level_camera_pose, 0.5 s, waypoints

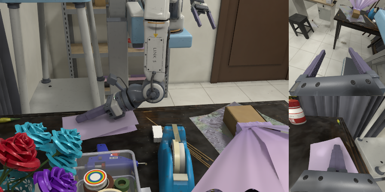R -188 465 726, -90 43 1, 1 0 100, 0. L 315 337 1399, 22 58 -78, -88 -22 -41, 80. Camera 486, 1 47 88, 100 -1 0
R453616432410543501501500600000 L579584600522558422412478459080

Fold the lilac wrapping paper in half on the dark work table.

R471607437410543501501500600000
